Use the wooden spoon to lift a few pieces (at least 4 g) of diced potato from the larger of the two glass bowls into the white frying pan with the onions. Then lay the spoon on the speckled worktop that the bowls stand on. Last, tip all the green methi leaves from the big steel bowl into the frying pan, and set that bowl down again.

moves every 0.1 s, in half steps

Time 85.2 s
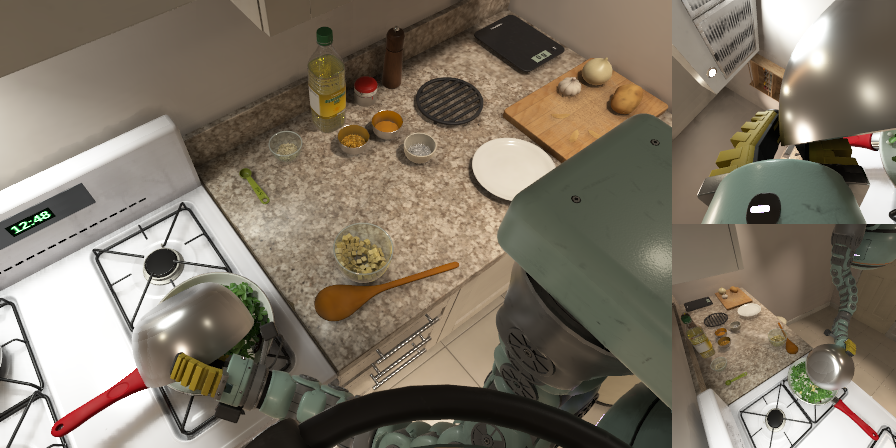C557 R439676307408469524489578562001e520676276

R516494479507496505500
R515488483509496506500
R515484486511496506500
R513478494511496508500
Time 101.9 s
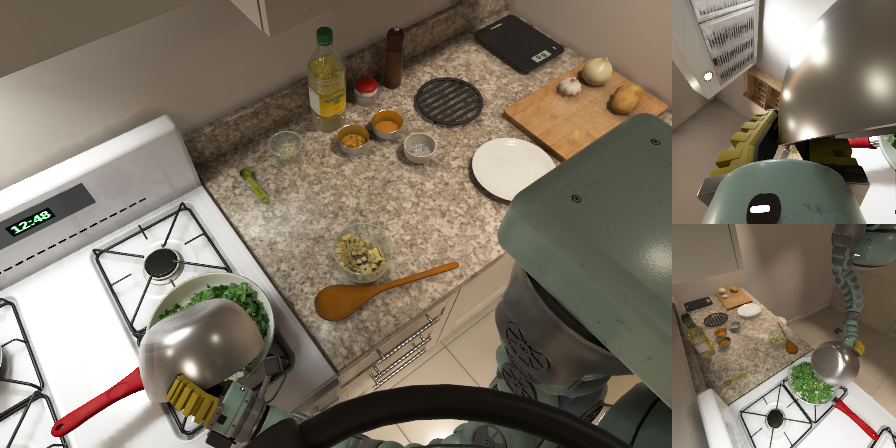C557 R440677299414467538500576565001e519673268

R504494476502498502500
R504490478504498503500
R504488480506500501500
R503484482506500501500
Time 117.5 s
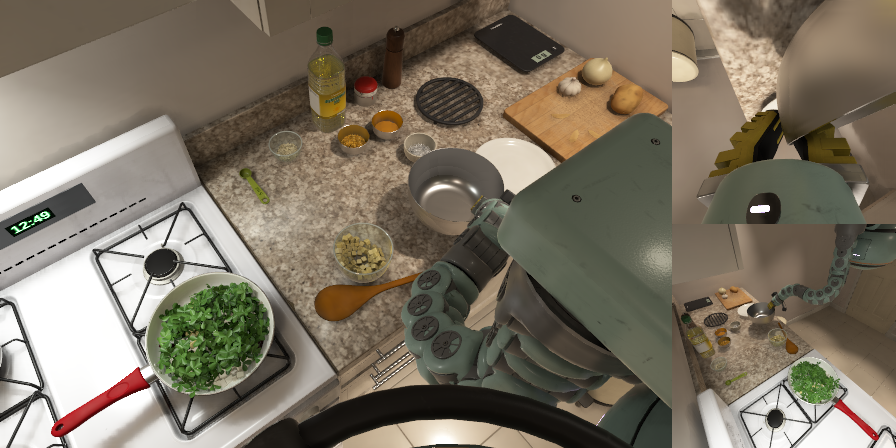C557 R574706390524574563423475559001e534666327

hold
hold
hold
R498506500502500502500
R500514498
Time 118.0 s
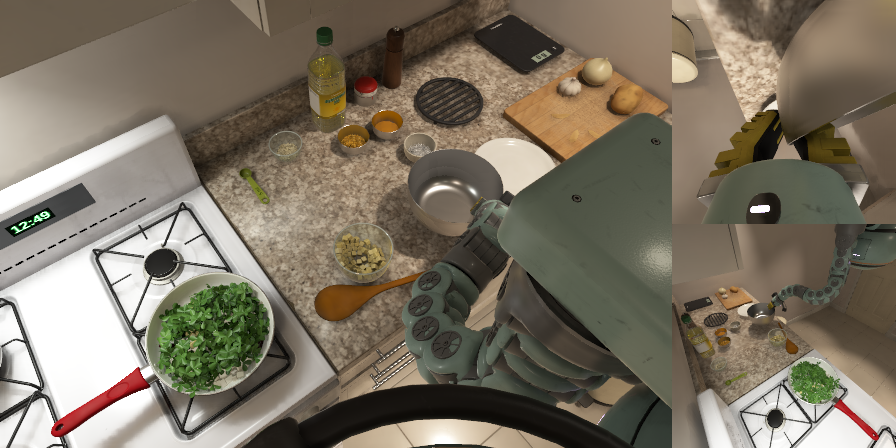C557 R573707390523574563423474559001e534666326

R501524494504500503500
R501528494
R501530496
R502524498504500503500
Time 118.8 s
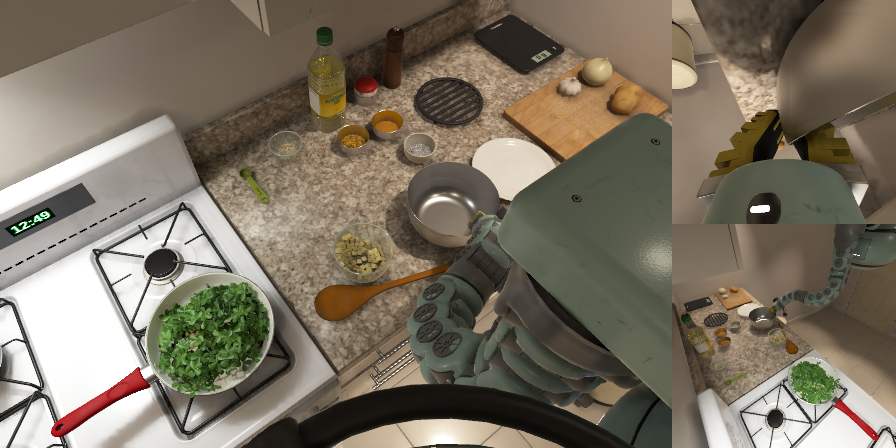C557 R574716389523573564424473559001e536672324

R500502500
hold
R500502500
hold
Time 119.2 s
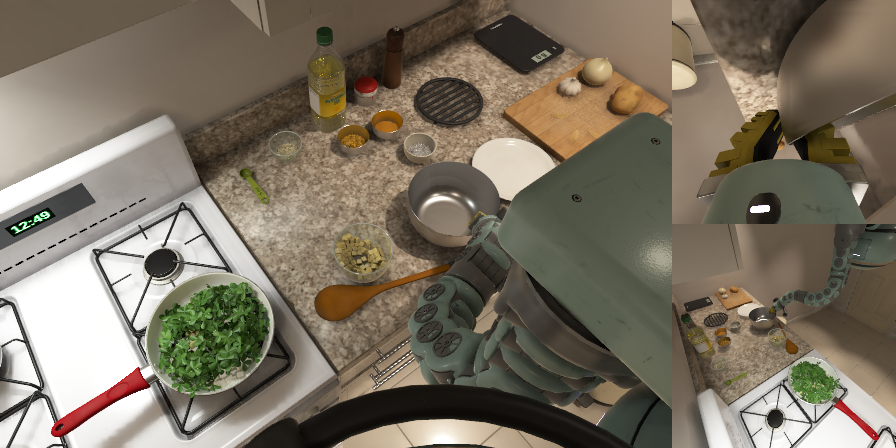C557 R574717389523573564424472558001e537672324

hold
R498502502500500498534
hold
R498502502500500500500
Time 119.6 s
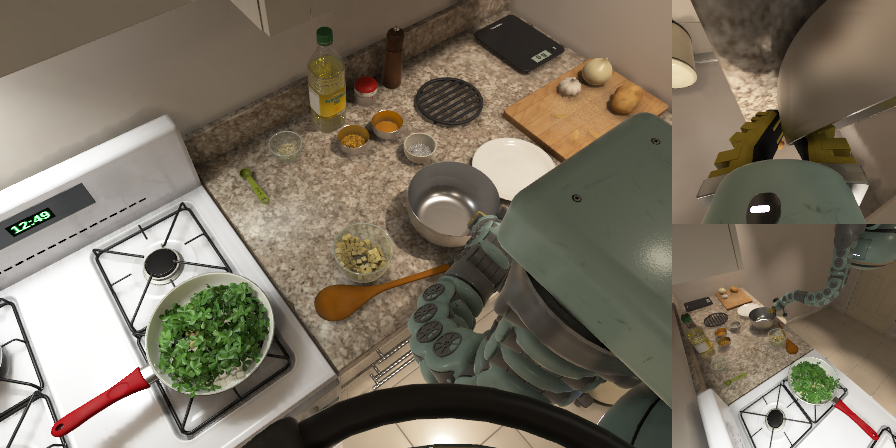C557 R574717389523573564424473558001e536672324

hold
hold
hold
hold
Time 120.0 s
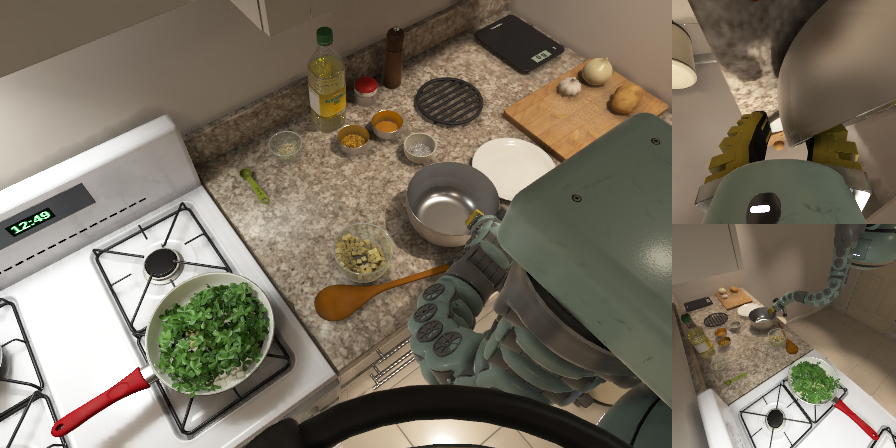C557 R574717389523573564424473559038e536672324

hold
R500496500
R500488500
R500476500
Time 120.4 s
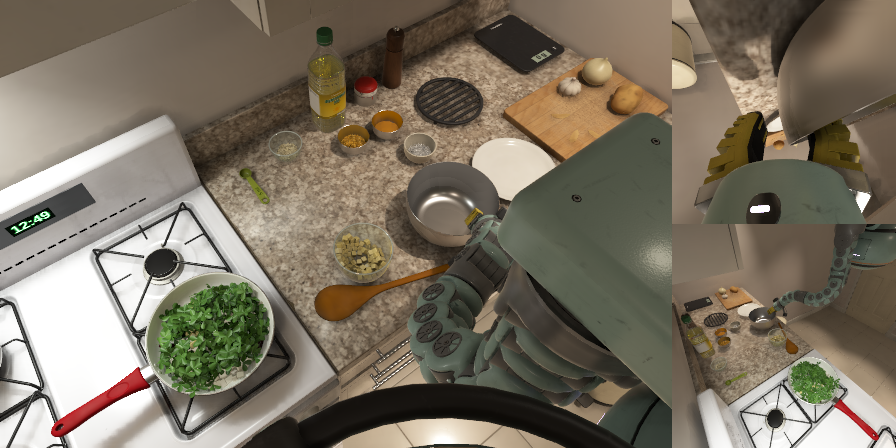C557 R574717389523573564424473559041e536672324

R500464500
R499450504
R499436504
R497426507e484458519
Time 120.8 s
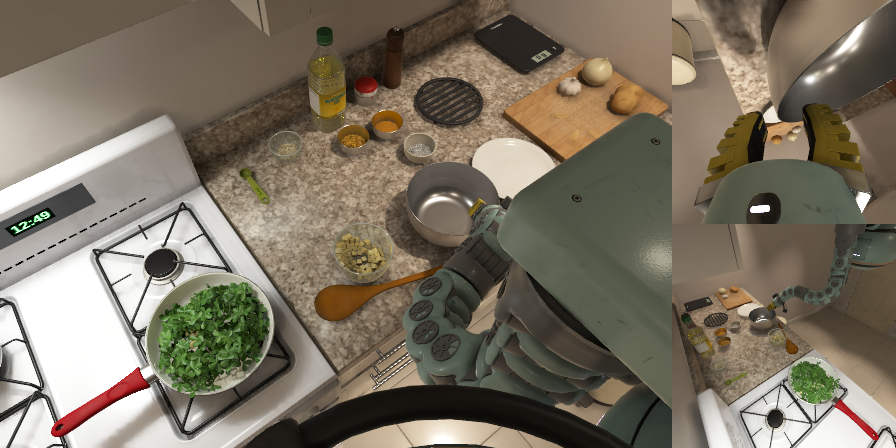C557 R574706389523573564424472558041e534667325

R496422509
R493428513
R494440511
R494460509
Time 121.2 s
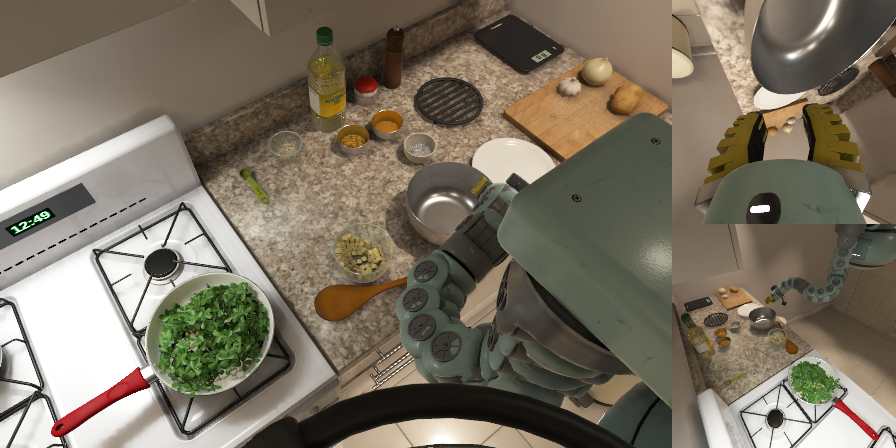C557 R572692391523573564424472558041e532659329

R497480504
R500496500
hold
hold
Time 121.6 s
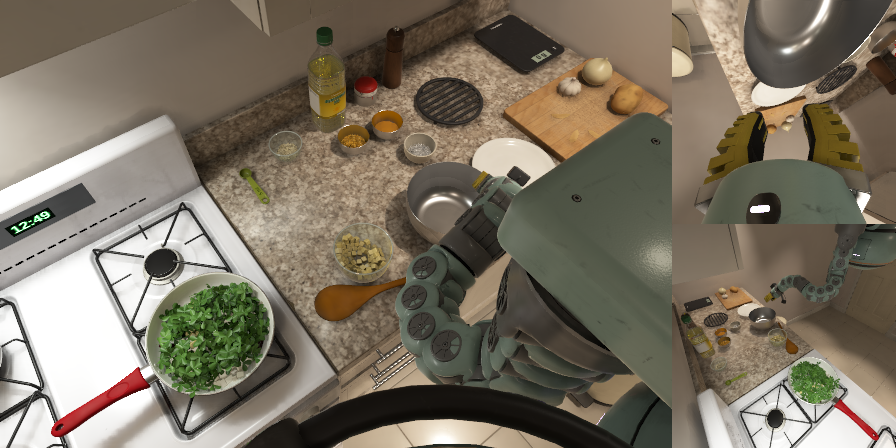C557 R572690392523573564424473558041e531658329

hold
hold
hold
hold
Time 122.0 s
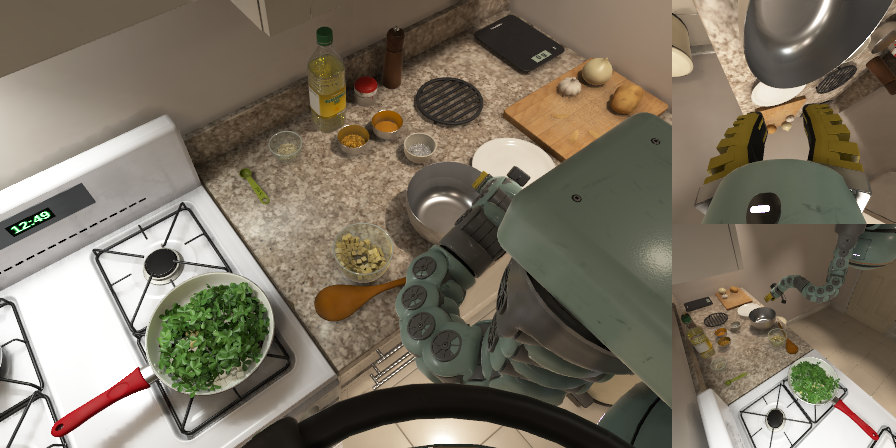C557 R572690392523573564424473558041e531658329

hold
hold
hold
hold
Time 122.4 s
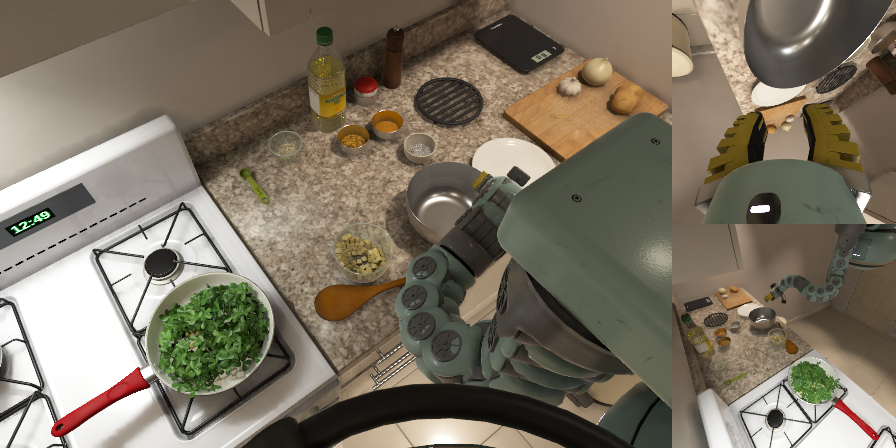C557 R572690392523573564424473558041e531658329

done
